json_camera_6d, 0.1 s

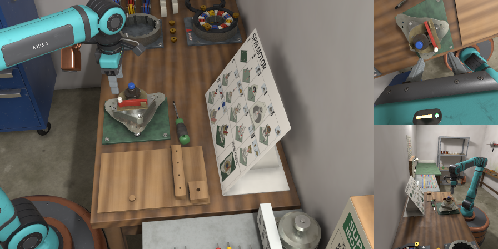R -205 -125 1240, 1 69 72, -5 72 -69, 60. Camera 1801, -1 -69 -73
{"arm": {"position": [-0.205, -0.125, 1.240], "rotation": [0.999, 0.030, -0.045, -0.053, 0.724, -0.688], "gripper": 0.060}}

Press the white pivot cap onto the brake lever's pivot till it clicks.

{"arm": {"position": [-0.206, -0.128, 1.237], "rotation": [0.999, 0.030, -0.045, -0.053, 0.723, -0.689], "gripper": 0.060}}
